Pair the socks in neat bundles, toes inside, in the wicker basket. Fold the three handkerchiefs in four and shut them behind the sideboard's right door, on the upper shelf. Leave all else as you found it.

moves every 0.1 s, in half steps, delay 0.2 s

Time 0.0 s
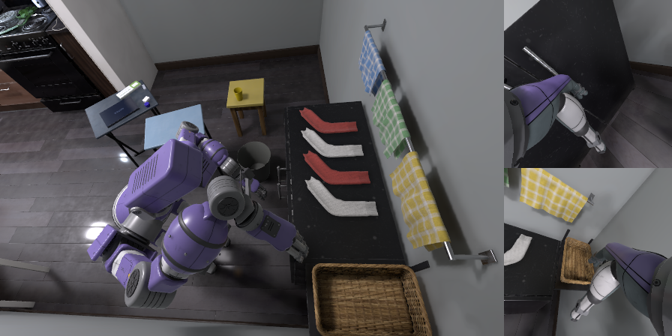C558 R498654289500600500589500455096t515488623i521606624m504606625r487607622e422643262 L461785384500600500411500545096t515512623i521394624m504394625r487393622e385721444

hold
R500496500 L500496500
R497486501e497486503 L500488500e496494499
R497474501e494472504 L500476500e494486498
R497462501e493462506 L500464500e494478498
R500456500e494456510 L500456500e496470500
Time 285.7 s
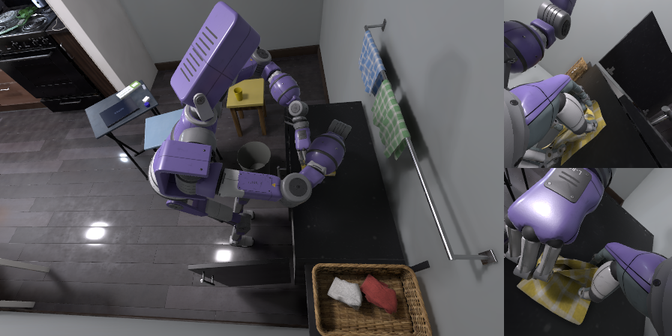C558 R550729396499595468503532595030t515524624i521570625m504569625r488569622e508672330 L526729396513594467503532595029t515475624i521430625m504431625r488430621e485666492

R502502518526502499500 L504502517526502504500
R502502522527500497500 L504502523529502503500
R501502524524500499500 L505502526525500501500
R501502530518500498500 L504500529519500501500
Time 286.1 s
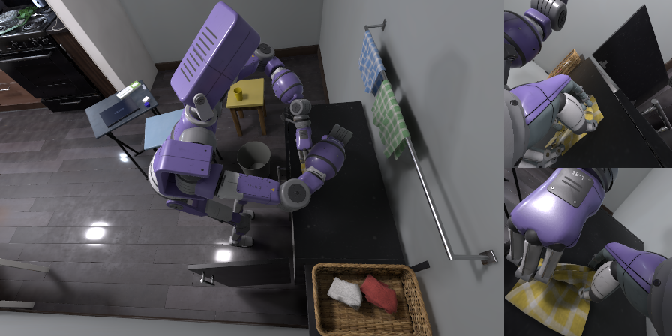C558 R551730400499599485504515599030t515524624i521570625m504569625r488569622e507676326 L526729400510598484504515599029t515475624i521430625m504431625r488430621e490659490

R503500536513500499500 L501500535514500501500
R501500537511498500500 L501500535513500501500e495482509
R501500530511500500500 L501500530511500500500
R500498522511500500500 L501496524
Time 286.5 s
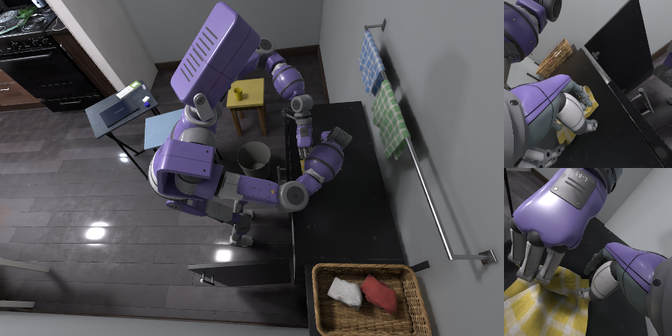C558 R551730407500600496503504600030t515524624i521570625m504569625r488569622e506678329 L527730407510599496504503600029t515475624i521430625m504431625r488430621e489655491

R497494514509500499500 L498492521503500499500
R496484509509500499500 L497482518
R497474507507500498500 L498474516
R496466505507500498500 L499466513
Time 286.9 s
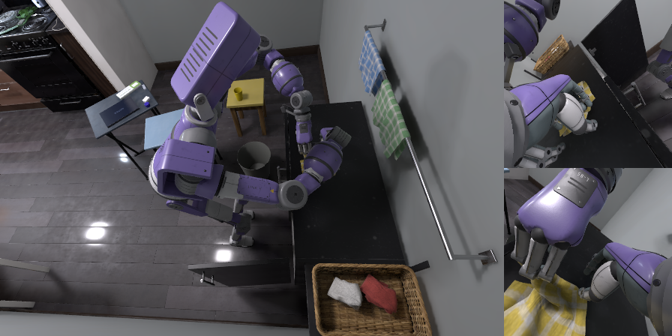C558 R550728411500600503504497600030t515524624i521570625m504569625r488569622e505680329 L527728412510599500504500600029t515475624i521430625m504431625r488430621e487654494

R496460505509500499500 L498462510
R497462503 L497464507
R500470500504500500500 L496472505
R500484500 L499484502
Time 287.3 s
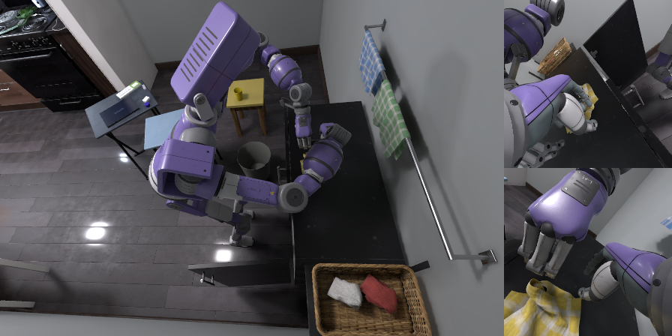C558 R549720413501600509503491600030t515524624i521570625m504569625r488569622e506678327 L526720415510599499504500600029t515475624i521430625m504431625r488430621e484651496

R500496500502500501500
hold
L500500500
hold
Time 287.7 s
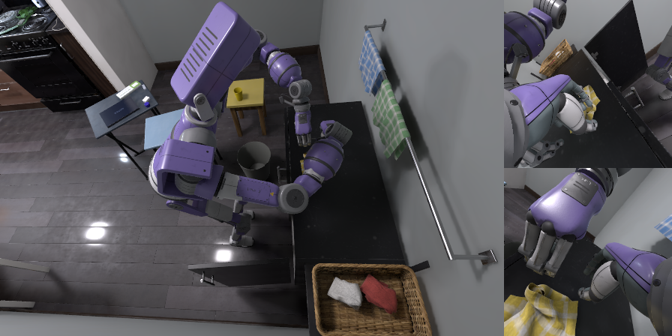C558 R550718413500599510504490599030t515524624i521570625m504569625r488569622e506678327 L526718415510599499504500600029t515475624i521430625m504431625r488430621e483650497

R500500489 L502500494497500501500
R500500478502500501500 L504500491493500502500
R500498466504500500500e491500467 L504502484489500500500
R499498459506500500500e490500460 L503502482487500499500
R497498458506500500500 L504504480487500501500
